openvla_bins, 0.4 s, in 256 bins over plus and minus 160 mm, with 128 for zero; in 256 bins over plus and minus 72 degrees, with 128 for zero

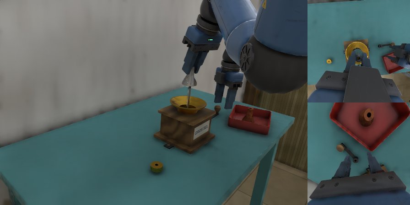R 256 0 912, -9 93 36, 39 36 -85, 50. L 110 -101 731, -25 74 62, 84 -15 52, 21. Base. Camera 391, 5 -93 -36

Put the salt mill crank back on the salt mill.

103 131 130 130 103 115 137 128 128 128 128 128 128 0 128 128 128
